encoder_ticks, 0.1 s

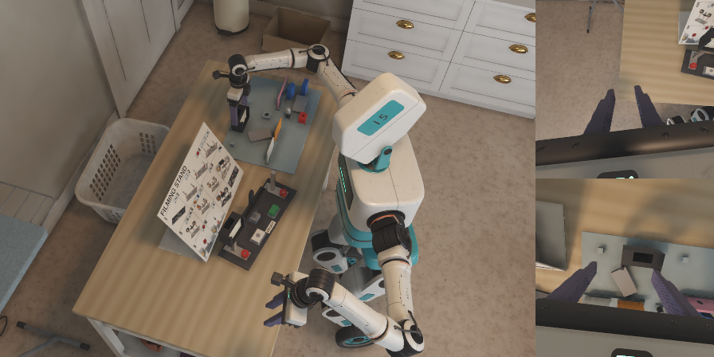R joints 96 74 -93 83 -88 93 33, 455 -504 146, 0 1 -100, -40 -92 -1, 106. L joints 138 80 -97 102 -79 102 13, 429 428 381, 43 -8 -90, -20 -98 -1, 39. Torso joints 334. Base. Camera 507 923 1780, -7 -56 -83, -100 10 2
3139,2885,994,2987,1043,3107,2421,106,3613,2960,942,3211,1154,3205,2195,39,334,0,0,2048

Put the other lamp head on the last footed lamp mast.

3116,2899,992,2936,1032,3083,2344,106,3614,2960,942,3211,1153,3205,2195,39,334,0,0,2048
